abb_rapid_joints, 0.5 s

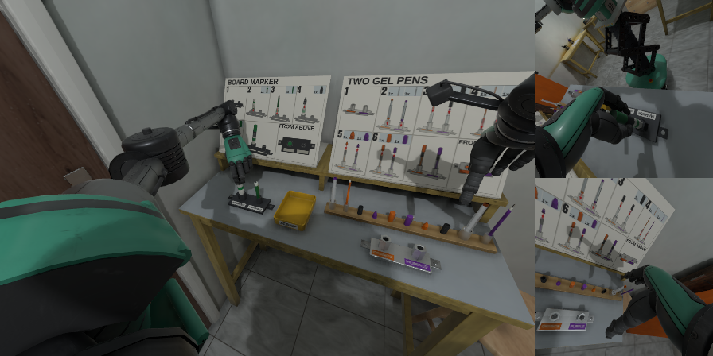R joints 105 16 -86 82 -118 82 -112, 595 33 227, 0 0 -100, 100 0 0, 96, tips 15 -12 123, 21 106 124, 4 106 125, -13 107 122, -28 104 102. L joints 88 64 -81 36 110 -115 -140, 422 564 101, 1 0 -100, 44 90 1, 17, tips 15 -31 125, 23 -63 126, 6 -63 125, -10 -40 66, -21 -39 59. Torso joints 226. Base. Camera 128 65 492, 53 62 -58, 71 -70 -10
T_ROB_R: MoveAbsJ [105.2,15.6,-85.5,82.4,-118.4,82.5,-112.5], vmax, fine, tool0;
T_ROB_R: g_MoveTo 96.0;
T_ROB_R: Set_thumb [14.9,-12.0,123.1];
T_ROB_R: Set_index [21.1,105.6,124.2];
T_ROB_R: Set_middle [3.9,106.3,125.3];
T_ROB_R: Set_ring [-12.6,106.7,121.6];
T_ROB_R: Set_little [-28.2,104.3,102.2];
T_ROB_L: MoveAbsJ [88.1,63.9,-80.9,36.3,110.3,-115.3,-139.9], vmax, fine, tool0;
T_ROB_L: g_MoveTo 16.8;
T_ROB_L: Set_thumb [14.8,-31.0,124.5];
T_ROB_L: Set_index [23.4,-62.9,125.5];
T_ROB_L: Set_middle [5.9,-62.7,125.4];
T_ROB_L: Set_ring [-9.8,-40.0,66.0];
T_ROB_L: Set_little [-21.5,-39.2,59.2];
Set_torso [225.9];
Set_base [0.0,0.0,0.0];

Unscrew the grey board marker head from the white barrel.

T_ROB_R: MoveAbsJ [105.2,15.7,-85.5,82.5,-118.4,82.5,-112.4], vmax, fine, tool0;
T_ROB_L: MoveAbsJ [83.1,79.8,-79.7,54.8,126.2,-93.4,-104.4], vmax, fine, tool0;
T_ROB_L: g_MoveTo 0.4;
T_ROB_L: Set_thumb [16.6,-51.4,117.7];
T_ROB_L: Set_index [22.1,-52.1,122.6];
T_ROB_L: Set_middle [5.9,-53.8,121.7];
T_ROB_L: Set_ring [-9.8,-40.0,63.0];
T_ROB_L: Set_little [-20.5,-39.2,56.2];
Set_base [-0.1,0.0,0.0];
